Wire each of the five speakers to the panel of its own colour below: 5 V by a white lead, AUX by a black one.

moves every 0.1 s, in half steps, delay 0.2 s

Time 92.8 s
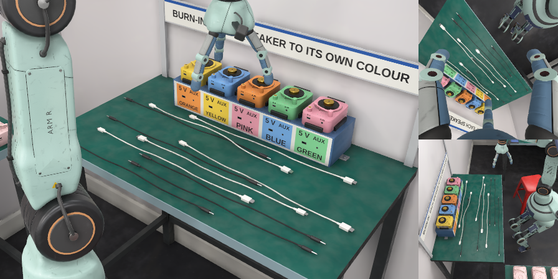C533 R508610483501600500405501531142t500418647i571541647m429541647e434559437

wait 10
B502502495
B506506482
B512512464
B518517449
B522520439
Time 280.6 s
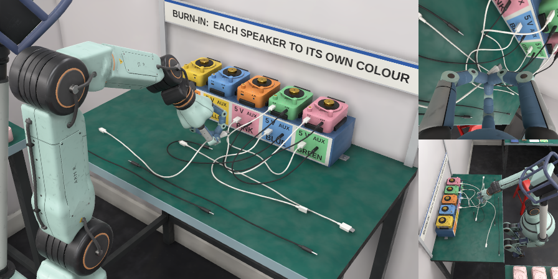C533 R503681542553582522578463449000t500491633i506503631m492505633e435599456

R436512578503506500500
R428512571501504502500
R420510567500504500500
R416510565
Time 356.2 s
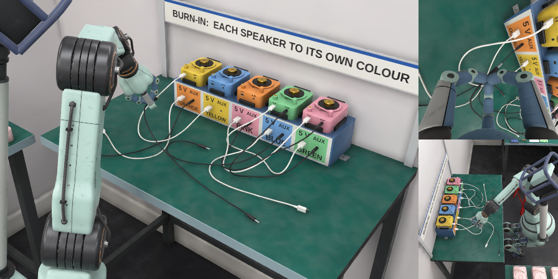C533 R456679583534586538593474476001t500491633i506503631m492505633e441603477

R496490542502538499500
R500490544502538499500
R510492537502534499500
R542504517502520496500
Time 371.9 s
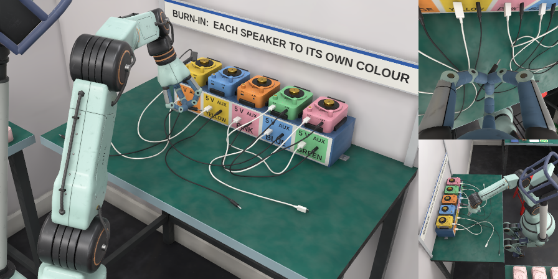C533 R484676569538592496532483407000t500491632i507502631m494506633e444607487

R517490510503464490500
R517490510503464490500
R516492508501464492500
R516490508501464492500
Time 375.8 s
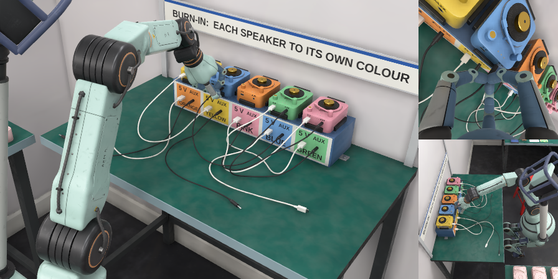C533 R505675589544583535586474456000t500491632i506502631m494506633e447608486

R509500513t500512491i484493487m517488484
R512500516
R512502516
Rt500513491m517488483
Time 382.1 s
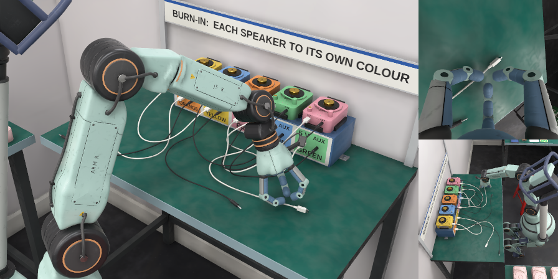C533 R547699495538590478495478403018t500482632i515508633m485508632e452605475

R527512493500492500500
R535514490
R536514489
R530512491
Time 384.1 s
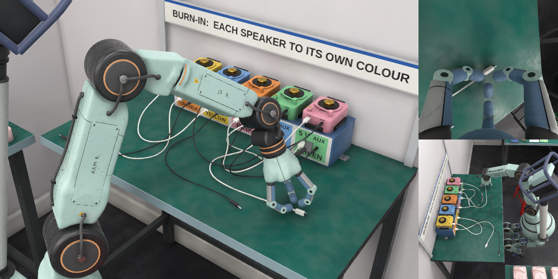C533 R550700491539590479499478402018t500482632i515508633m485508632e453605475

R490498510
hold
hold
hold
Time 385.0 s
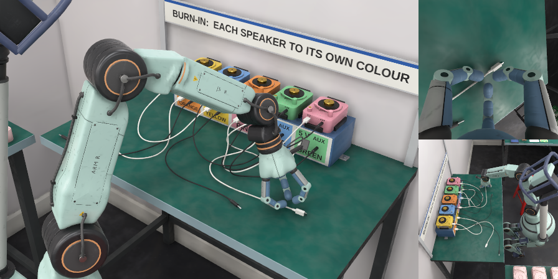C533 R550701492534592479494479402018t500482632i515508633m485508632e456607476

R506514495503500505500
R502510499
R500506500
R500506503
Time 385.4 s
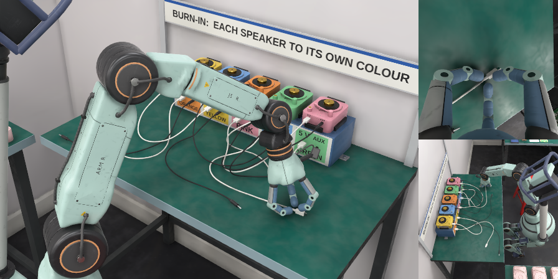C533 R552704490530594481494482402018t500482632i515508632m485508632e459608477

R502506506
R503506508
R506506508i501499502
R506506508
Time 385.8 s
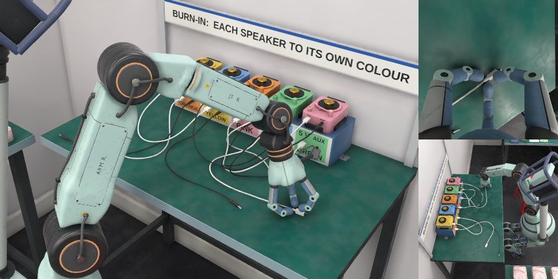C533 R552705491530594481493482402019t500482632i514510631m485508632e460608477

R504504509
R503506508i502498503
R503506505i502498503
R502506503
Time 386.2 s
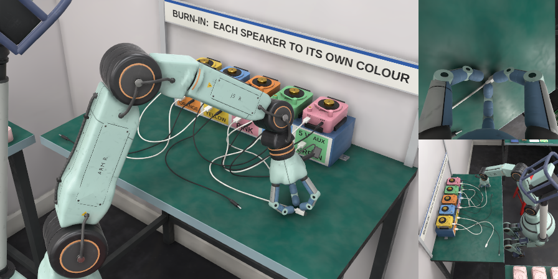C533 R553705493530594481494482402019t500482632i515509632m485509632e461609478

hold
Ri500501500
Ri499501499
hold
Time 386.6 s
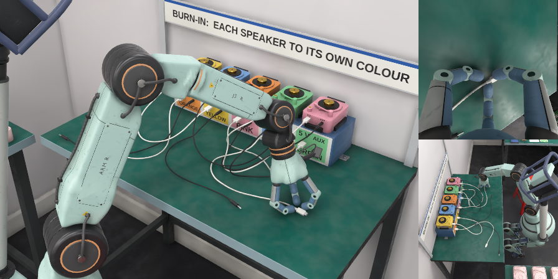C533 R554705493530594481494482402019t500482632i516508634m485508632e461609478

R499502496499506498500i499501499
R500502493499510498500t500505500i494498499m504498500
R501502494498508497500
R500502497498506497500m504498500
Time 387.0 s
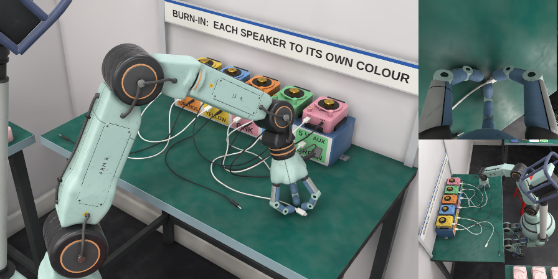C533 R553705493530593480491482402019t500483632i515508633m485508632e461609478

R499502498498502497500t500504500i496498499m504498500
Rt500500499i498499498m501499499
R500504500499500498500t500501498i495498496m504498497
Rt500504497i491496494m507496495
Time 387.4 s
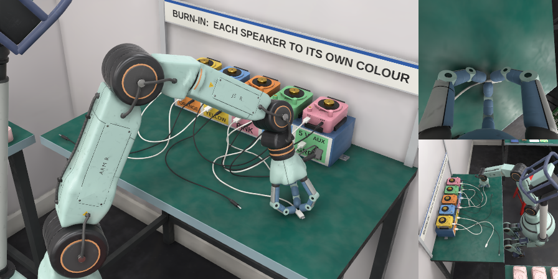C533 R553705492531592478487481403009t500488632i512505633m489506632e461609478

R501502502499500498500i490496495m508496496
R501502502498500497500
R500502500t500500501i497502500m503498499
Rt500501500
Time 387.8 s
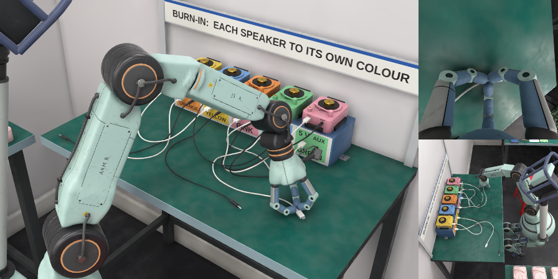C533 R554706492532592477487480403003t500491630i508501630m491506631e461609478

R502494499i497502499m503497499
R502486499
R498476501i496501499
R497468502t500502499i496499498m503498498
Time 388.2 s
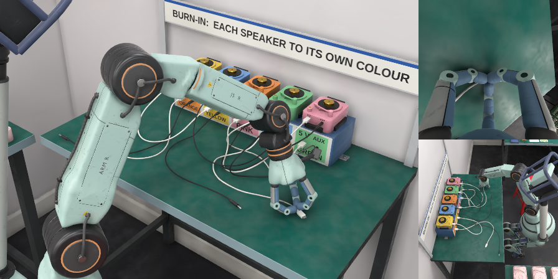C533 R554705492533592476487480403001t500491631i507503631m492505631e460609478

R495466503t500503502i497500502m502499502
R495470503
R497482502t500504501i497499501m503498501
Rt500502499i498500499m502499499
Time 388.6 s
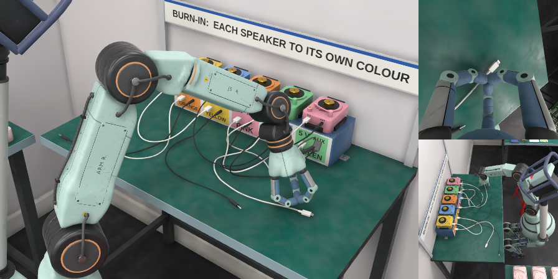C533 R553698493533591476487480403000t500492632i507503632m493504632e457607477

R500500500t500503497i495498497m504497497
Rt500504497
Rt500503498
R503504498500496500500t500500498i498500498m501499498
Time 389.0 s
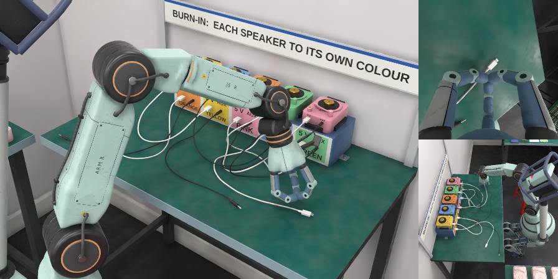C533 R553697493533591476487480403000t500492633i507503633m493504633e457607477

R506508495499492498500t500495499i504503499m496502499
R506510495499490498500t500491499i508505499m492505499
R506510495499490498500t500492500i508505500
R508510494499490498500
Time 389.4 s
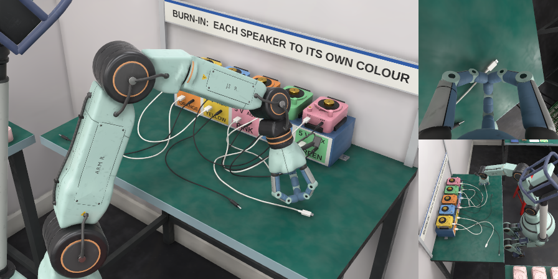C533 R553698492534591477490479403003t500490632i508504632m492505632e457607477

R507510493499490498500
R506510495500490497500t500499500
R506510495500492497500m499500500
R506514495499492498500
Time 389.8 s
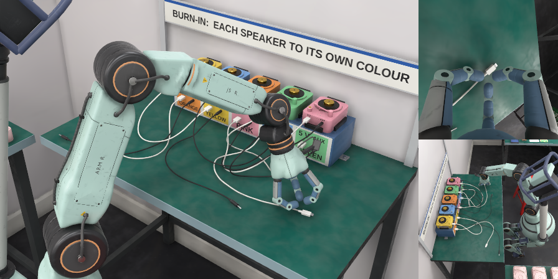C533 R555700491537591479498478402018t500483633i515508633m486509632e457607476

R505518497499494498500
R502520499
R500518500500498500500
R500512500
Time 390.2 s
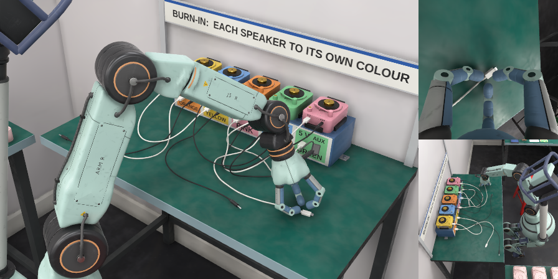C533 R556704490539590481502478402019t500483633i515508633m485509632e459608477

hold
hold
Rt500504501i495498500m503498501
hold
Rt500504501m503498501
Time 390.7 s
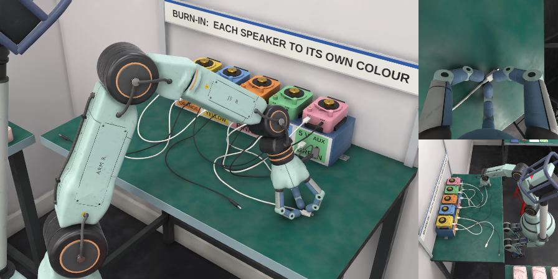C533 R556705490539590481503478402018t500483632i515508633m485509632e459608477

Rt500504500i496498500m504497500
Rt500501499i498499498m502499499
Rt500503498i495497497m504497497
Rt500504497i493496495m506496495
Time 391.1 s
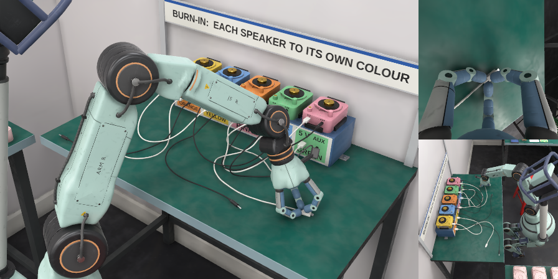C533 R556705490539590481503478402008t500489632i510506633m489506632e459608477

R500500500t500503499i496497498m504497498
hold
Ri500500501m503497498
Rt500503498
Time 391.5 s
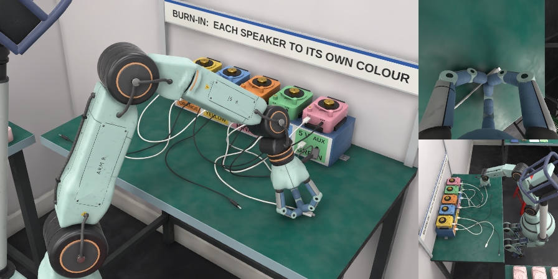C533 R556706490539590481503478402002t500490632i505503629m491506631e459608477

R500502500i498499499m504497497
hold
hold
Rt500504498i497498499
Rm505496497
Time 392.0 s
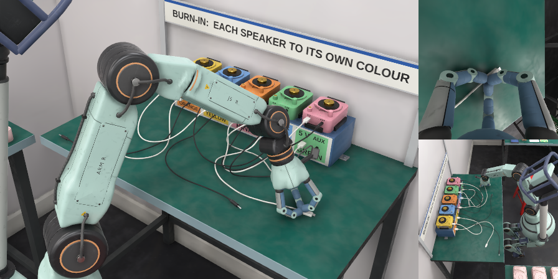C533 R556706490539590481503478402001t500490632i505503630m492505632e459608477

R500498500t500505497i496498498m506496496
R500492500
R500482500t500504497i497498498m505496496
R498472501t500503498i498499499m504497497
R496466501
R495466503
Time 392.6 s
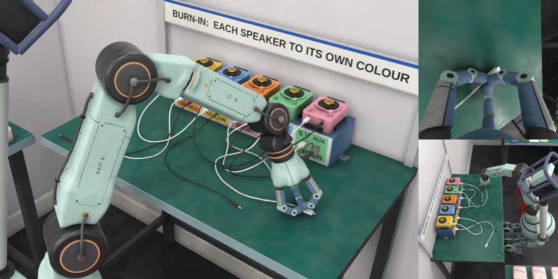C533 R556702490539590481503478402001t500490632i505503630m492505632e458607476

R495476503
R498488501
hold
hold
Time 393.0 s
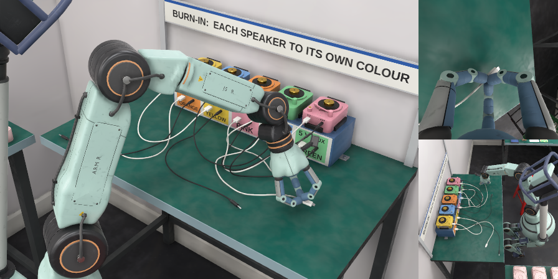C533 R555697491539590481503478402001t500490632i505503630m492505632e455606475

hold
R491484504
R480464510
R465442520500498500500
R455430530500494500500
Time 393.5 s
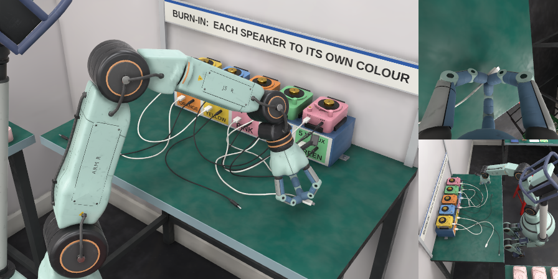C533 R554694491539590481503478402001t500490632i505503630m492505632e452605474

R447434546500486500500
R446448558500478500500t500504498i497498499m505497497
R449468569500470500500t500504497i496498498m506496496
R453486571501466502500t500505497i495497497
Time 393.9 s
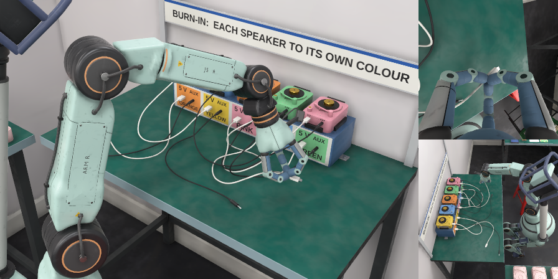C533 R544680500541590484510478403001t500490632i505503630m492505632e442602470

R456494573501464502500m507495495
R455494574501462502500
R456496573501462502500
R458496572502464499500
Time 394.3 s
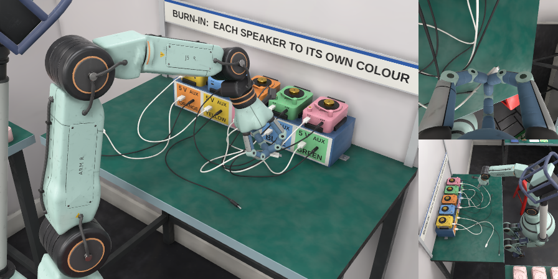C533 R533677516544590495535478409001t500490632i505503631m492505632e438601467

R455494574502464499500t500505497i496498498m506496496
R454494573502464499500i495497497m507496495
R455494571503462498500
R455494571503462498500t500506496
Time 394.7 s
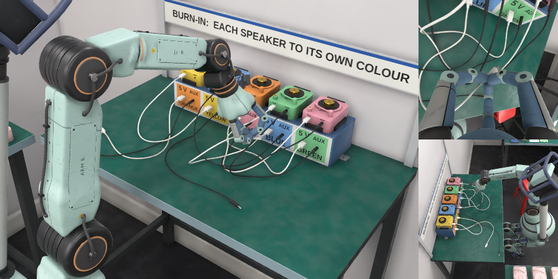C533 R524675532544589507558477422001t500490632i505503631m492505632e438600466

R453492571503464498500
R454492570504464495500
R454492570504464495500
R453492568504464495500
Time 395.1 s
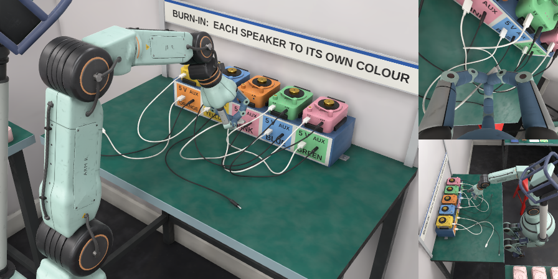C533 R514674549543588520577476440000t500491633i505503631m492505632e439600465

R454492570505464494500
R455492567505464494500
R453492568505464494500
R453492568505466494500
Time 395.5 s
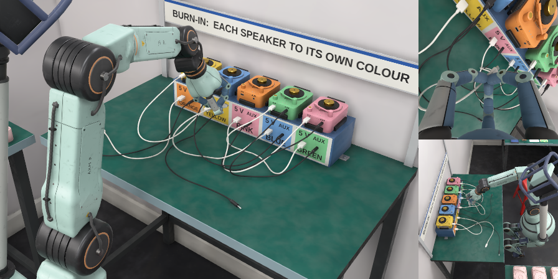C533 R503672565540585534589473462000t500491633i505503631m492505632e440601467

R451494569505464494500
R459498566505466494500
R483514559506476495500
R505530551508488497500
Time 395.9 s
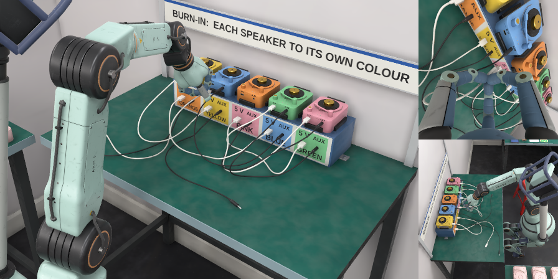C533 R493671580534582546594469486000t500491633i505503631m492505632e442602472

R519528540506496498500
R520516528503498498500
R512508513t500504497i497498498m505496496
R503502505
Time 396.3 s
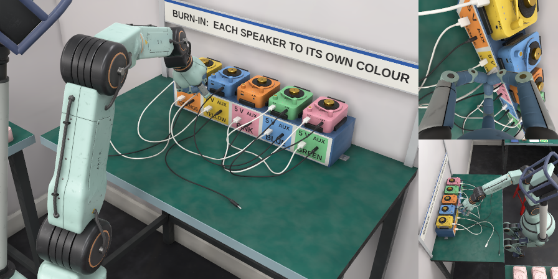C533 R494675590532579552594467493000t500491633i505503631m492505632e445605479

hold
hold
hold
hold
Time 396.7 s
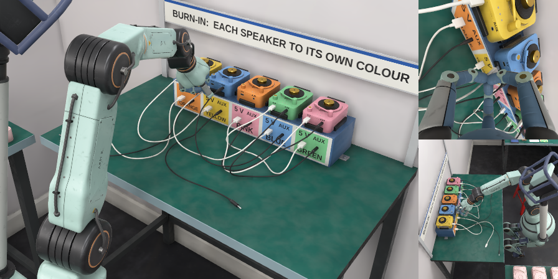C533 R495676592532579552594467493001t500491633i505503631m492505633e445605480

hold
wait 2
R500502500495502489500
R501502502490502480500
R503500505493502483500
